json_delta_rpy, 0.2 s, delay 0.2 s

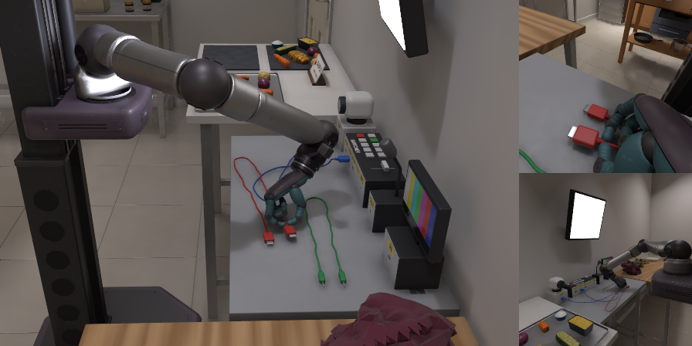R 484 -231 807, 8 -48 -88, -99 -17 0, 0, tips 18 36 106, 20 53 108, 7 44 63, -10 41 57, -22 41 52. Base. Camera 371 -1280 1518, 4 88 -47, 100 -4 1

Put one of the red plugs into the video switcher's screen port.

{"arm": {"position": {"x": 17.6, "y": 36.6, "z": 9.4}, "rotation": {"roll": 0.2, "pitch": 0.4, "yaw": 12.2}, "grip": 0.01, "middle": {"middle_x": 0.0, "middle_y": 0.5, "middle_z": 1.7}, "ring": {"ring_x": -0.5, "ring_y": -0.5, "ring_z": 2.0}, "little": {"little_x": 0.0, "little_y": -1.0, "little_z": 1.0}}}
